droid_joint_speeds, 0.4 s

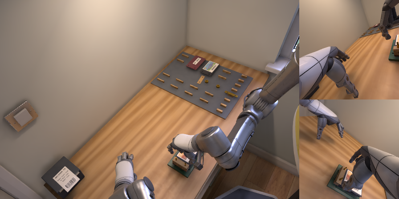R joints 14 11 -65 111 -21 -102 81, 438 -13 99, 0 0 -100, 95 -30 0, 46, tips 12 8 133, 16 94 134, 7 47 79, -11 43 71. L joints 29 37 -51 93 71 -31 -21, 610 87 66, 5 -33 -94, -53 79 -31, 104, tips 9 10 133, 25 -112 135, 6 -113 135, -11 -113 131. Torso joints 905. Base. Camera 342 416 956, 28 -60 -75, -94 -33 -9

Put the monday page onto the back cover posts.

[0.01, 0.00, 0.00, 0.02, 0.01, -0.02, -0.01, 0.54, -0.002, -0.004, 0.000, 0.002, 0.005, 0.001, -0.001, 0.000, 0.012, 0.000, 0.000, 0.000, 0.00, 0.00, 0.00, 0.00, 0.00, 0.00, 0.00, 0.00, 0.000, 0.000, 0.000, 0.000, 0.000, 0.000, 0.000, 0.000, 0.000, 0.000, 0.000, 0.000, 0.000, 0.000, 0.000, 0.000]
